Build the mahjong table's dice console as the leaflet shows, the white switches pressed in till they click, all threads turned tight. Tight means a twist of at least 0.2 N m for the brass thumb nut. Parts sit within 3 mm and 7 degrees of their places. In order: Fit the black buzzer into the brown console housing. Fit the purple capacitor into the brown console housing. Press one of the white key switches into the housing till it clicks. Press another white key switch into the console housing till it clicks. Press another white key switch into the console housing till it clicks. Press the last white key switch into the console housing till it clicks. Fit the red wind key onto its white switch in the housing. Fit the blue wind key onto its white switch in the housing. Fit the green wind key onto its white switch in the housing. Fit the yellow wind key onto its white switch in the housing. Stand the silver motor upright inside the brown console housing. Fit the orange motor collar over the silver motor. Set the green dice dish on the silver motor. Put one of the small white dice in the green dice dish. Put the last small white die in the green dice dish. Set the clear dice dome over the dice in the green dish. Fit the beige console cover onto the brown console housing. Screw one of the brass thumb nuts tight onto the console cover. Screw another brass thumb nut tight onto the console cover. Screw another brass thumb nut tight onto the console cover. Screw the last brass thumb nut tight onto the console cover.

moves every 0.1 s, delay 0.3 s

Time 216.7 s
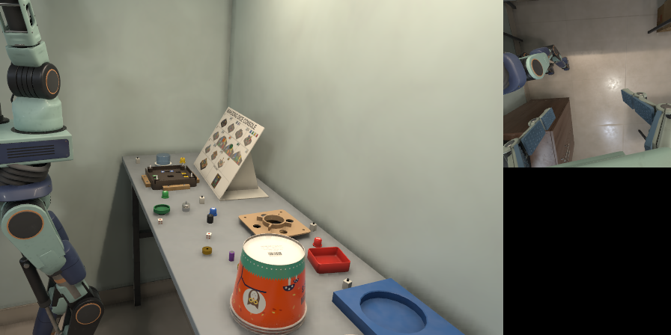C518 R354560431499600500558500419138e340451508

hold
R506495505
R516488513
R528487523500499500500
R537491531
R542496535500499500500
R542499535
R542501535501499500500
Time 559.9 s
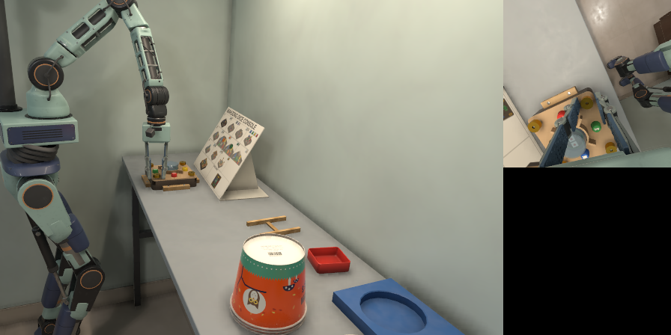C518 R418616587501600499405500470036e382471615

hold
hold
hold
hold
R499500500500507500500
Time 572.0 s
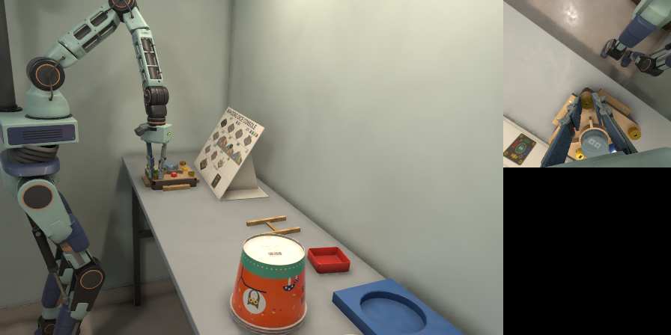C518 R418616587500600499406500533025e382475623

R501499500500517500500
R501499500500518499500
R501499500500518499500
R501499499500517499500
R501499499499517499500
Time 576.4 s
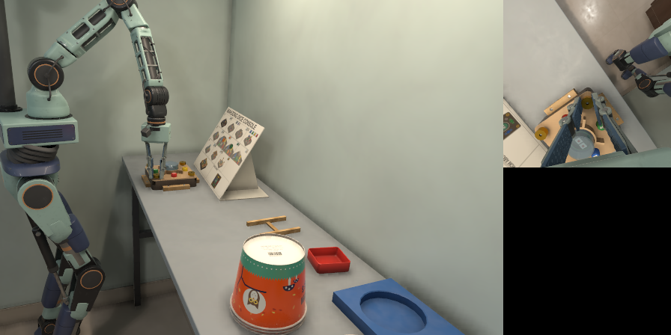C518 R418616587500600499400500501024e382472618

R500500500500517500500
R500500500500517500500
R500500500500517500500
R501500500500518499500
R501500499500517499500
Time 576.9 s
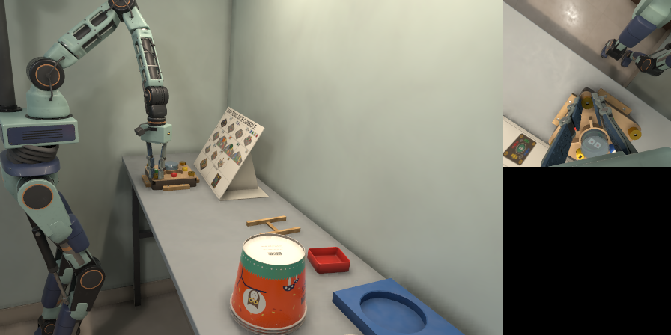C518 R418616587500600499406500533024e382474622

R501500499500517499500
R501500499500517499500
R501499499500518499500
R501499499500518499500
R501499499500517499500
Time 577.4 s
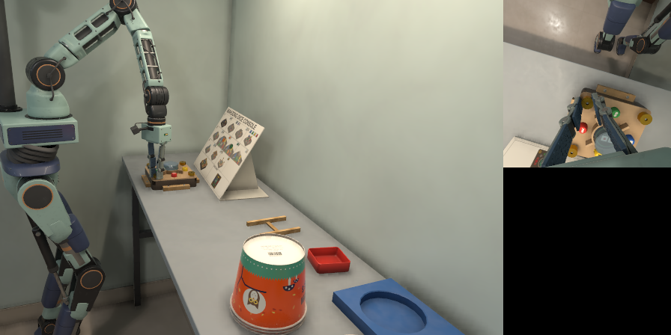C518 R418616587500600499421500562024e382476626

R501499499500516499500
R501499499500510499500
hold
hold
R501499499500507499500
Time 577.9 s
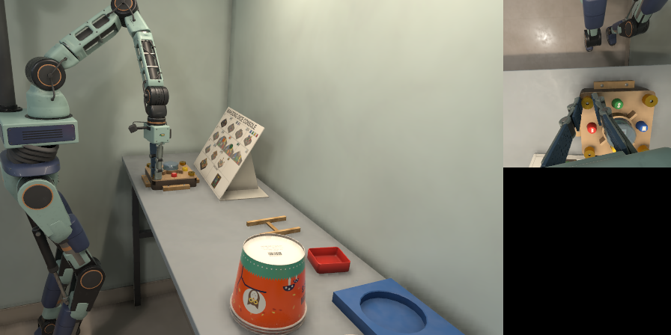C518 R418616587499600499442500581024e382478628

R501499499499515499500
R501499499499517499500
R502499499499517499500
R502499498499518499500
R502499498499518499500e499505508
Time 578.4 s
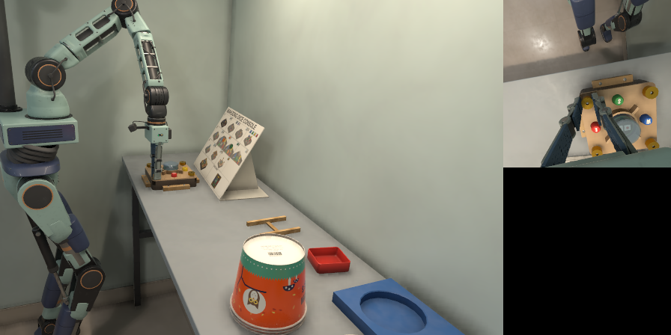C518 R418616587499600500457500590024e382479630

R502499498499517499500
R502499498499517498500
R502499498499517498500
R502499498499518499500
R502499498499518499500
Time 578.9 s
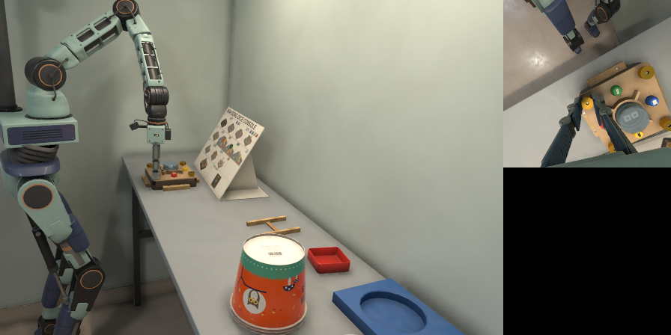C518 R418617588499600500488500599024e381481633

R502499498499516499500
R502499498499510499500
hold
hold
R500500500500500500500
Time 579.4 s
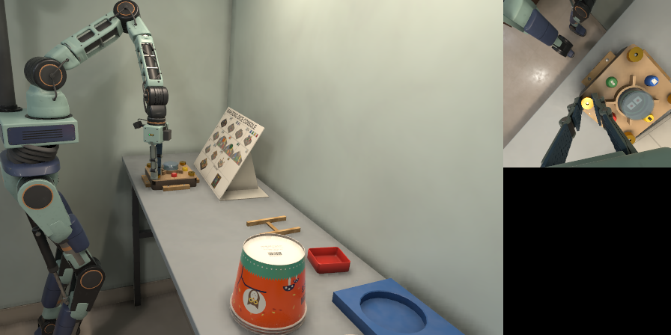C518 R418617588499600500517500599024e381483636

hold
hold
hold
R500500500500500500512
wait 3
R500500500500498500500
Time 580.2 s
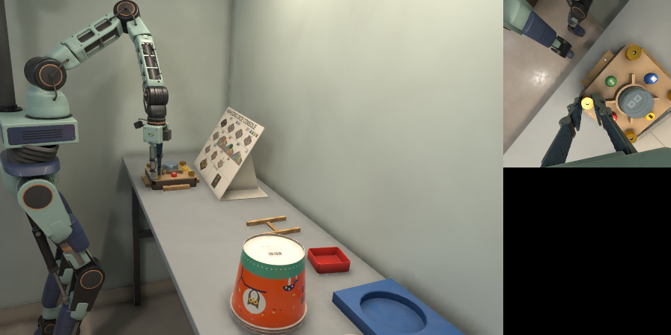C518 R418617588499600500518500598028e381483636

R501500499499480499500
R502499498499457500500
R502499498500445501500
R502500499500442501500
R500500500500442500500
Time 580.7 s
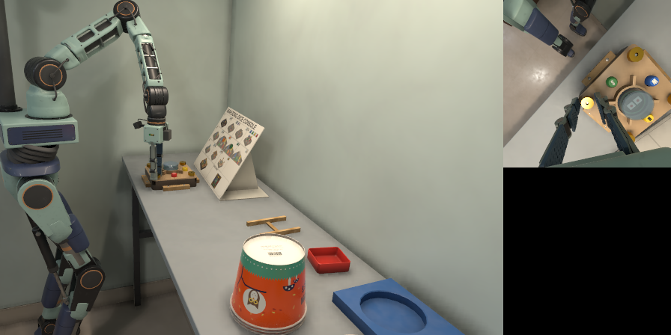C518 R418617588500600499497501600036e381481633

R499500500500442501500
R500500500500442501500e501490481
R501500500500442501500
R500500500500442501500
R500499500501443501500
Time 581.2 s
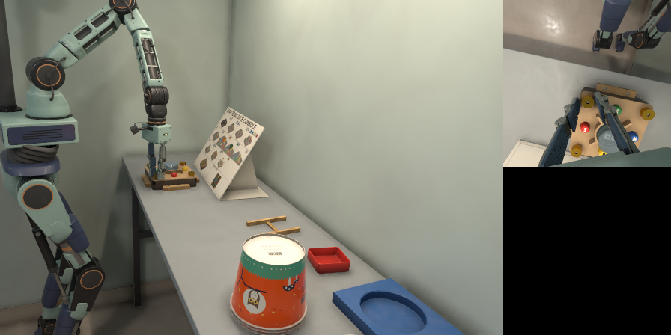C518 R419616587500600499406501534036e382474622

R500500500501442501500
R500500500500442501500
R500500501500442501500
R500500501500442501500
R500500500500443500500
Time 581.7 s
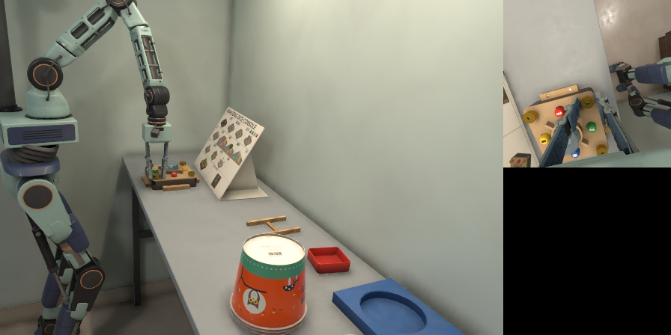C518 R419616587500600499419500441036e383469609

R499500500501443501500
R499500500501442501500
R500500501500442501500
R500500501500443500500
R501500501500442500500
